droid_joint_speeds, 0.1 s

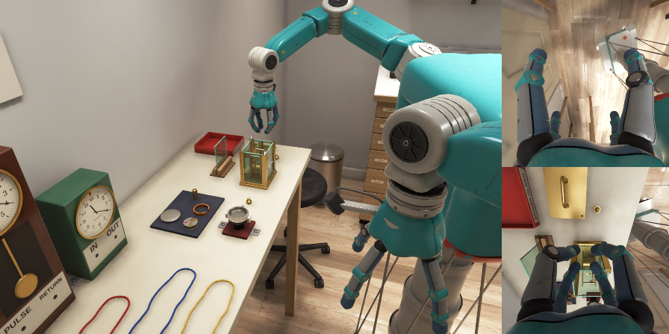R joints 103 77 -110 103 -73 68 102, 453 -368 139, 1 0 -100, -43 90 0, 25, tips 0 -19 123, 20 0 123, 0 19 123, -20 0 123. L joints 82 98 -61 135 -67 91 -9, 299 340 234, 0 0 -100, 40 -91 0, 126, tips 0 73 123, 73 0 123, 0 -73 123, -73 0 123. Torso joints 505. Base. Camera 473 663 604, 2 -86 -51, -100 -1 -3

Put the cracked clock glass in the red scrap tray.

[0.13, -0.40, 0.10, 0.24, 0.02, -0.05, 0.65, 0.80, 0.000, 0.000, 0.000, 0.000, 0.000, 0.000, 0.000, 0.000, 0.000, 0.000, 0.000, 0.000, 0.01, -0.02, 0.00, 0.00, 0.00, 0.01, 0.02, 0.00, 0.000, 0.000, 0.000, 0.000, 0.000, 0.000, 0.000, 0.000, 0.000, 0.000, 0.000, 0.000, 0.001, 0.000, 0.000, 0.00]
